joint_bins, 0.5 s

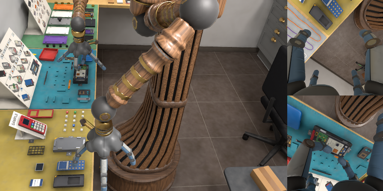R joints 49 71 -115 135 59 -87 18, 410 -117 905, -1 0 -100, 29 96 0, 33, tips 0 -26 163, 147 0 157, 0 26 163, -143 0 160. L joints 107 124 -133 123 -75 39 -95, 262 687 1020, 0 0 -100, 0 -100 0, 195, tips 0 110 179, 110 0 179, 0 -110 179, -110 0 179. Torso joints 415. Base. Camera 255 1367 1937, -13 -76 -64, -99 9 9

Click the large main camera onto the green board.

121 136 123 128 128 138 97 42 128 128 128 128 128 128 128 128 128 128 128 128 128 128 128 128 129 128 128 255 128 128 128 128 128 128 128 128 128 128 128 128 127 128 128 128
